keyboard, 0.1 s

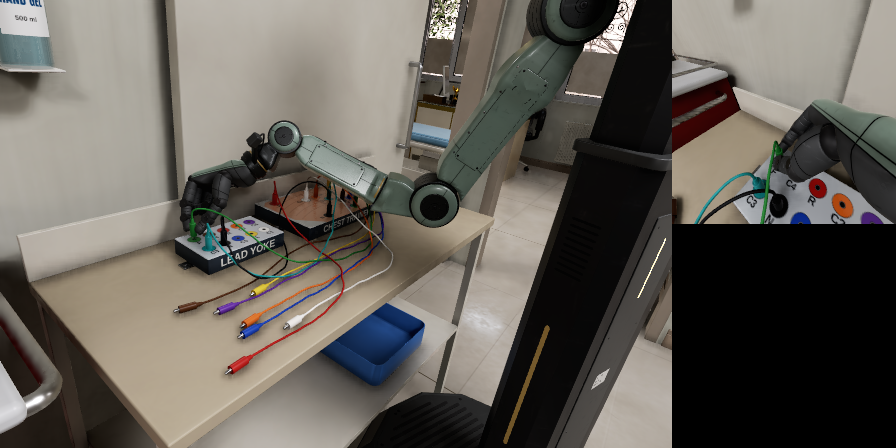R -258 358 760, -20 78 -59, -94 2 34, 0, tips 20 43 148, 22 69 150, 8 54 76, -13 51 67. Base. Camera 424, 4 40 92, 100 -9 0

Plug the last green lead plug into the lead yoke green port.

> f2 thumb 2 7 -3 index 1 -6 -3
